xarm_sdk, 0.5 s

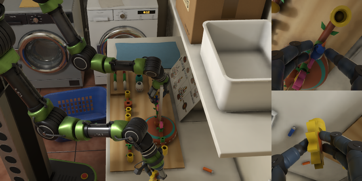R 653 -298 172, 9 13 -99, -82 58 0, 11, tips 0 -15 146, 12 11 146, -12 14 146. L 602 181 122, -14 -2 -99, 77 62 -12, 22, tips 0 22 145, 12 -14 146, -12 -20 147. Base. Camera 707 -1022 1233, -13 74 -66, 99 17 0
right.set_servo_cartesian([652.9, -297.6, 171.6, -179.8, 9.2, -125.2])
right.set_gripper_position(74)
right.move_thumb(0.0, -15.4, 145.8)
right.move_index(11.5, 11.3, 146.4)
right.move_middle(-11.5, 14.2, 145.8)
left.set_servo_cartesian([601.7, 181.2, 122.2, -173.1, -3.8, 128.5])
left.set_gripper_position(148)
left.move_thumb(0.0, 22.0, 145.4)
left.move_index(11.5, -14.3, 146.4)
left.move_middle(-11.5, -19.9, 146.8)
base.move(0.0, 0.0, 0.0)

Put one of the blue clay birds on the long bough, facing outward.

right.set_servo_cartesian([652.8, -297.6, 172.1, -179.8, 9.2, -125.2])
right.set_gripper_position(0)
right.move_thumb(0.0, 6.1, 136.0)
right.move_index(11.5, -3.5, 139.6)
right.move_middle(-11.5, -4.3, 137.4)
left.set_servo_cartesian([601.3, 183.6, 142.8, -173.3, -3.7, 128.5])
left.set_gripper_position(344)
left.move_thumb(0.0, 34.3, 145.4)
left.move_index(11.5, -33.4, 146.4)
left.move_middle(-11.5, -34.1, 146.7)
